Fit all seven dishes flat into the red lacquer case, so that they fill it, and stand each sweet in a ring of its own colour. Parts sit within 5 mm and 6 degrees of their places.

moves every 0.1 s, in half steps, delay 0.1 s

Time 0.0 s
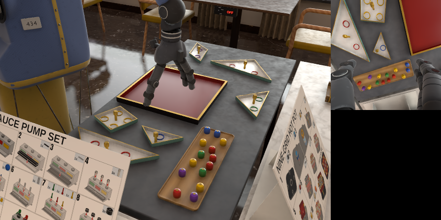C532 R506632493500600500574500567152t500408677i515590678m485590678e410515450

R501498503
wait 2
Re505502498
Re506498496
R498500504e506496496
Re507498495
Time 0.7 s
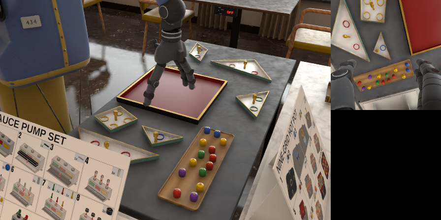C532 R506632493500600500574500567152t500408677i515590678m485590678e410514450

Re507496495
R501498503e509494495
Re510494494
Re510492494
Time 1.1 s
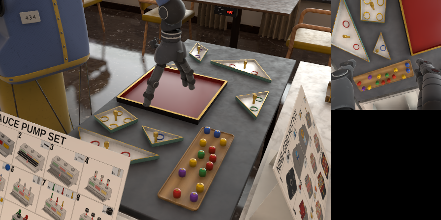C532 R506632493500600500574500567152t500408677i515590678m485590678e411512449

Re510490494
Re512490493
Re512488493
Re512488493
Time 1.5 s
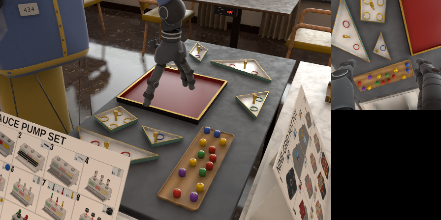C532 R506632493500600500574500567152t500408677i515590678m485590678e413510448

Re512490493
Re512488493
Re512488495
Re512490495
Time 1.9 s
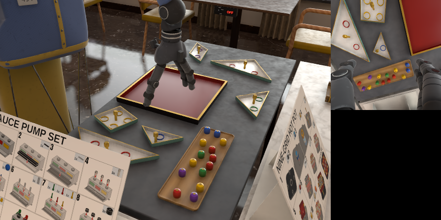C532 R506632493500600500574500567152t500408677i515590678m485590678e416506447

Re512490495
Re512488495
Re512490495
Re511490496
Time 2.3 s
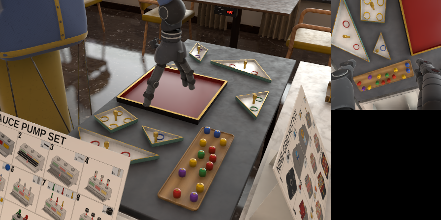C532 R506632493500600500574500567152t500408677i515590678m485590678e418503446

Re511490496
Re511490496
Re511488496
Re511488496
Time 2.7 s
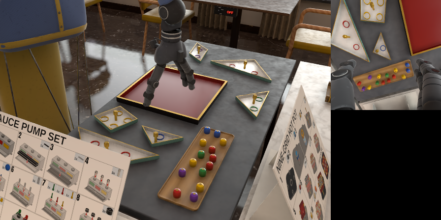C532 R506632493500600500574500567152t500408677i515590678m485590678e420500446

Re511488496
Re512488499
Re510490498
R498496504e510490498
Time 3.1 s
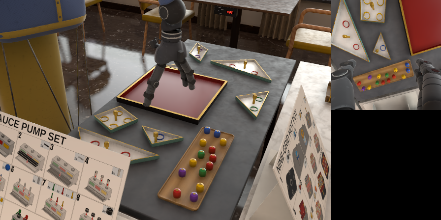C532 R506632493500600500574500567152t500408677i515590678m485590678e422496445

Re508492497
Re507494499
Re506496501
Re506496501
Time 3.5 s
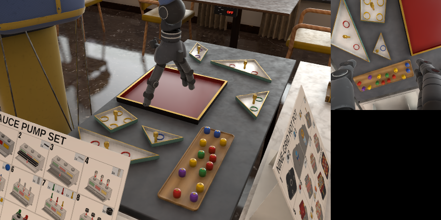C532 R506632493500600500574500567152t500408677i515590678m485590678e424494445

Re504498500
Re504498500
hold
Re503500499
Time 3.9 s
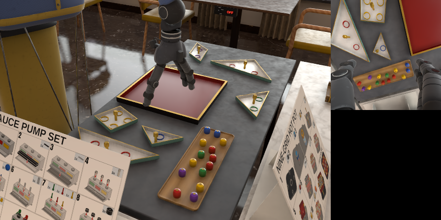C532 R506632493500600500574500567152t500408677i515590678m485590678e425492445

hold
hold
hold
hold
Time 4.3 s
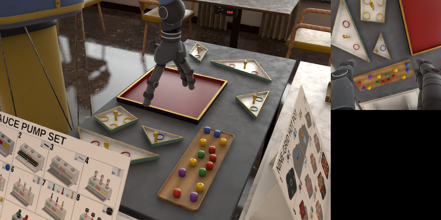C532 R506632493500600500574500567152t500408677i515590678m485590678e425492445

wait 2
B500502506
B499505516
B498509527
B497512538
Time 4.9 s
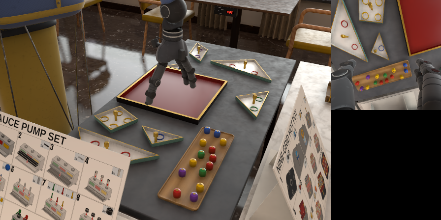C532 R508632497500600500573500568152t500408677i515590678m485590678e429492447

B496515549
B495518558
B495521566
B494523573
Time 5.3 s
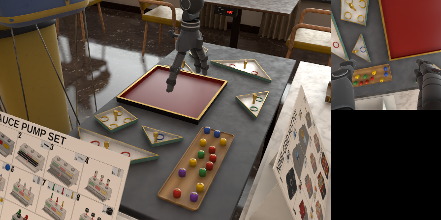C532 R524632523500600500563500578152t500408677i515590678m485590678e452492463

B494524577
B493525581
B493525581
B493526581
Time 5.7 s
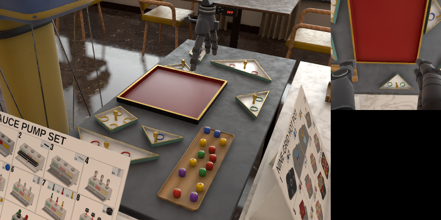C532 R542632569500600500544500590152t500408677i515590678m485590678e484492495

B494525578
B494523574
B495521567
B495519560
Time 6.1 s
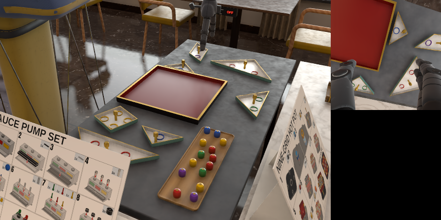C532 R549632620500600500523500597152t500408677i515590678m485590678e510492534

B496516551
B497513541
B498509530
B499505518
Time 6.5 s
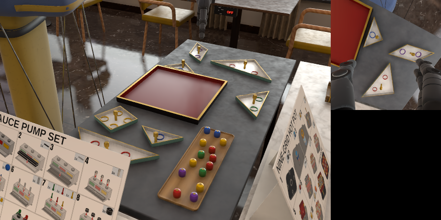C532 R547632655500600500508500600152t500408677i515590678m485590678e522492564

hold
hold
hold
hold
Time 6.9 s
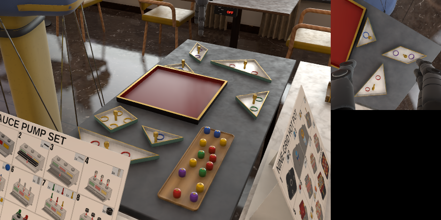C532 R546632661500600500505500600152t500408677i515590678m485590678e524492570

hold
hold
R512502499t500506500i500494500m500494500
R529506492t500512500i500488500m500488500
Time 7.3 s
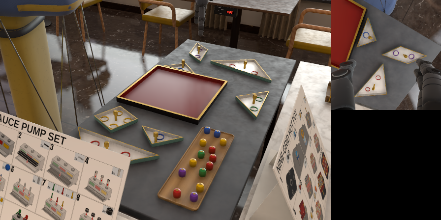C532 R546632661500600500505500600152t500408677i515590678m485590678e524492570

R555512483500492500500t500511500i500489500m500489500
R581518475500482500500t500509499i500490499m500490499e503514508
R599524471500468500500t500507499i500489499m500489499e503514517
R606526470501458498500t500506500i500489500m500489500e503514526
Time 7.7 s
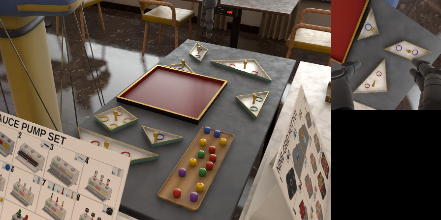C532 R557635657499600500498500600133t500421677i515576678m485576678e524494570

R609526469499452497500t500506500i500488500m500488500e504524524
R610524467499450497500t500507500i500487500m500488500e506544523
R607530468501450498500t500508500i500488500m500488500e508566515
R604538469502450496500t500508500i500488500m500488500e508582520
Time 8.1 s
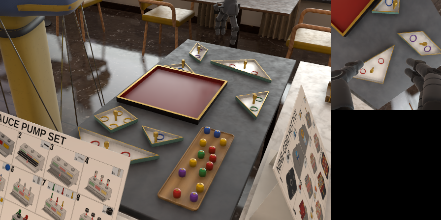C532 R581641651499600500465500594109t500430677i515561678m485561678e525498575

R593550470500454496500t500509500i500488500m500488500e505592531
R576560477499460497500t500509500i500488500m500488500e505598540
R546562487499474497500t500510500i500488500m500488500e499584538
R523556494t500510500i500488500m500488500
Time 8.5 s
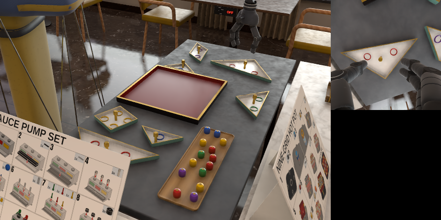C532 R601651644498600500436499577084t500440677i515546678m485547678e526515580

R507538499t500510500i500488500m500488500
R500522500t500512500i500488500m500488500e497538510
R497508501499500497500t500512500i500488500m500488500e496532503
R497504501t500512500i500494500m500490500e497528505
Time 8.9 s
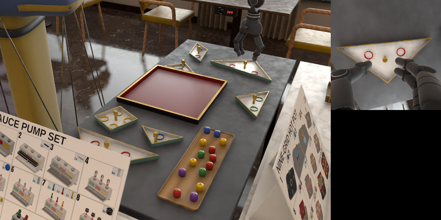C532 R604661643499600500433500574056t500453677i515532678m485532678e526524583

Rt500512500i500495500m500495500e497518510
Rt500512500i500496500m500497500
Ri500499500m500499500
Rt500505499i500494499m500494499
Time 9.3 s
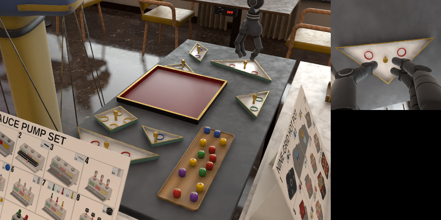C532 R604661643500600500433500574032t500469677i515524678m485523678e526527582

Rt500503500i500499500m500499500
Rt500506499i500496499m500496499
R496498503t500512496i500492497m500492497
R494496504t500501500i500501500m500502500
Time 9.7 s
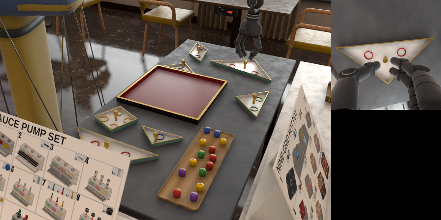C532 R604661643500600500433500574023t500475676i515521678m485520678e526527582

hold
R496496503
hold
hold
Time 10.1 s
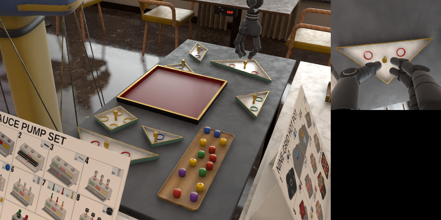C532 R604661643500600500433500574022t500477676i515521678m485522677e526526582

R497500496
R499504493t500503500i500497500m500497500
R498510490t500504500i500496500m500496500
R497516492t500504500
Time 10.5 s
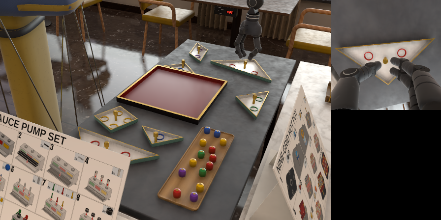C532 R604662642500600500433500574020t500478676i515520678m485521678e526527582

R497522496t500504500i500496500m500496500
R497524501t500504500i500496500m500496500
R497520501t500504500i500496500m500496500
R499516502t500504500i500496500m500496500
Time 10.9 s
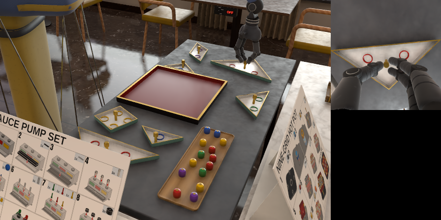C532 R604667642500600500433500574010t500483676i515515678m485516678e525530582

R497510501t500499500i500496500m500496500
R496506503i500496500m500501500
Ri500496500
Ri500496500
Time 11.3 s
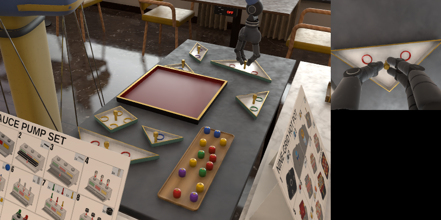C532 R604669642500600500433500574008t500483676i515511678m485515678e525533583

Rt500501500i500501500m500499500
Rt500504499i500499499m500496499
Rt500507497i500497498m500493498
Rt500506498m500495499
hold
Rt500506498m500495498
Rt500507498
Rt500507497i500497499m500494497
Rt500507497m500494498
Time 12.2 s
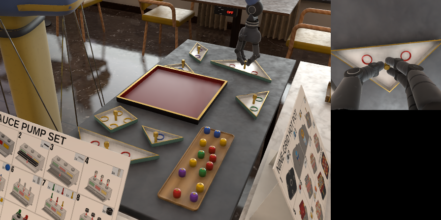C532 R604670641500600500433500574003t500485676i515507676m485513677e525533583

Rt500507497m500493498
hold
R497494501
R497488501
R497476501
R497452501500498500500t500509497i500496499m500491497
R495430497500492500500t500510496m500490496
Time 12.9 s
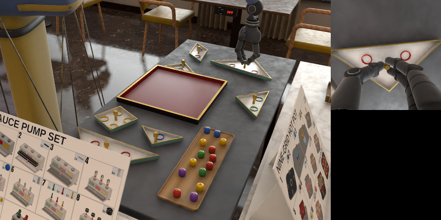C532 R604668641500600500433500574002t500485676i515507676m485513678e525531582

R482418482500476500500i500495498
R465420463502458501500i500495498m500489496
R447444440501448503500e500424424
R435472423501446503500
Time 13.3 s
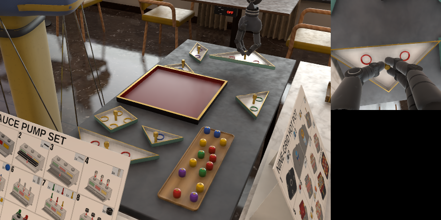C532 R601653638501600500421500562001t500486676i515506676m485513678e526518572

R429492418501444503500e490470406
R432494417503444504500e487488400
R431496419502444505500e484486410
R431494419500444504500e482496411
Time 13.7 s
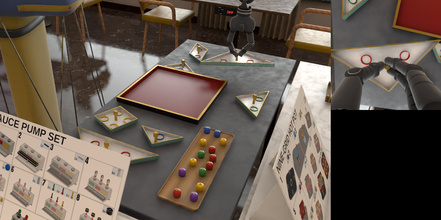C532 R587651621499600501403499526001t500486676i515505676m485513678e524508551

R428496420500444504500e479496412
R429496418500444504500e477482424
R431496419498444504500e475484425
R430496421498446504500e471498419
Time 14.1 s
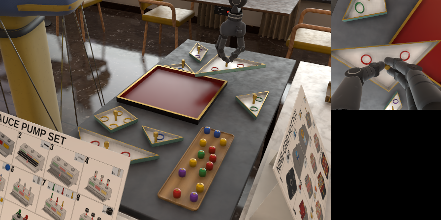C532 R573650604497600501401497485000t500486676i515505676m485513678e519503531

R430496421500446504500t500510496i500497499m500488495e469502418
R430496421500446504500e466510416
R430496421498444504500e461508416
R430498421498446504500e458520417
